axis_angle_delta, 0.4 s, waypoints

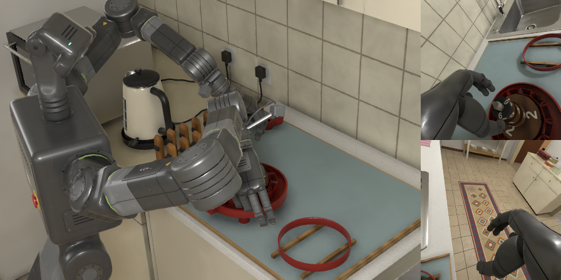R 329 -343 276, 26 -11 -96, -39 -92 0, 59, tips 15 10 125, 23 84 125, 6 83 126, -10 40 66, -22 39 59. L 456 27 218, -3 -6 -100, -89 45 0, 56, tips 15 -11 125, 24 -82 126, 6 -82 125, -10 -40 65, -21 -39 59. Base. Camera -188 -1380 1186, 31 79 -53, 91 -40 -7

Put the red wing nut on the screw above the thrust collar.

right position: 0.0 0.1 0.0; thumb: 0.0 0.0 0.0; middle: 0.0 0.0 0.0; ring: 0.0 0.0 0.0; little: 0.1 0.0 0.0
left position: 7.9 10.5 -3.4; rotation: 0.04 -0.01 1.00 28.8; gripper: 5.6; thumb: 0.0 0.0 0.0; index: 0.0 0.0 0.0; middle: 0.0 0.0 0.0; ring: 0.0 0.0 0.1; little: 0.0 0.0 0.0
base: 0.0 0.0 0.0
